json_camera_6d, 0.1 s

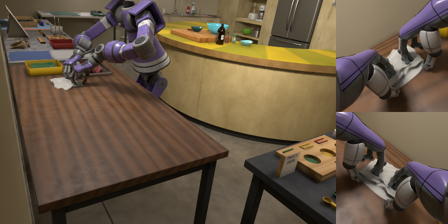R -555 -200 1571, -1 97 23, -56 19 -81, 33, tips 14 23 124, 24 71 125, 6 71 125, -10 40 66. L -503 -171 1518, -26 83 48, 87 -1 49, 33, tips 15 -23 124, 24 -71 125, 7 -70 125, -10 -40 66. Base. Camera 1409, 8 -91 -41
{"right": {"position": [-0.555, -0.200, 1.571], "rotation": [0.831, 0.133, -0.541, -0.557, 0.188, -0.809], "gripper": 0.033, "thumb": [0.014, 0.023, 0.124], "index": [0.024, 0.071, 0.125], "middle": [0.006, 0.071, 0.125], "ring": [-0.010, 0.040, 0.066]}, "left": {"position": [-0.503, -0.171, 1.518], "rotation": [-0.415, -0.551, 0.724, 0.871, -0.010, 0.491], "gripper": 0.033, "thumb": [0.015, -0.023, 0.124], "index": [0.024, -0.071, 0.125], "middle": [0.007, -0.070, 0.125], "ring": [-0.010, -0.040, 0.066]}, "base": [0.000, 0.000, 0.000]}

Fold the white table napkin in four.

{"right": {"position": [-0.555, -0.198, 1.572], "rotation": [0.830, 0.133, -0.541, -0.557, 0.188, -0.809], "gripper": 0.034, "thumb": [0.015, 0.023, 0.124], "index": [0.023, 0.071, 0.126], "middle": [0.006, 0.070, 0.125], "ring": [-0.010, 0.040, 0.066]}, "left": {"position": [-0.504, -0.168, 1.519], "rotation": [-0.415, -0.551, 0.724, 0.871, -0.011, 0.491], "gripper": 0.033, "thumb": [0.015, -0.022, 0.125], "index": [0.024, -0.071, 0.125], "middle": [0.007, -0.070, 0.125], "ring": [-0.010, -0.041, 0.066]}, "base": [0.000, 0.000, 0.000]}
